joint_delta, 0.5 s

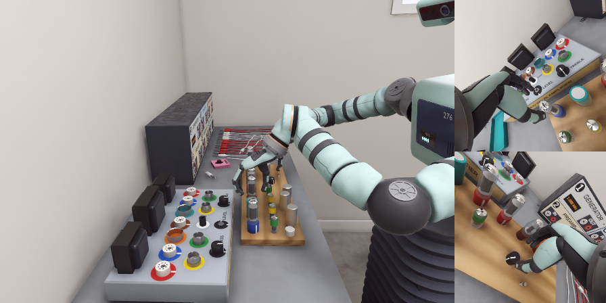R joints 49 57 -40 119 70 -105 99, 513 -215 79, 0 0 -100, 99 -12 0, 40, tips 13 13 105, 18 65 106, 4 66 106. L joints 74 32 -47 93 76 -120 109, 589 69 146, 0 0 -100, -99 -16 0, 46, tips 12 -10 104, 18 -69 106, 4 -69 105. Torso joints 223. Base. Camera 614 730 494, 5 -94 -35, -100 -4 -3

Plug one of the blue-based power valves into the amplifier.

R500500500500500500500501t500500500i500500500m500500500 L534448480437587309791499t500500500i500500500 B500500500
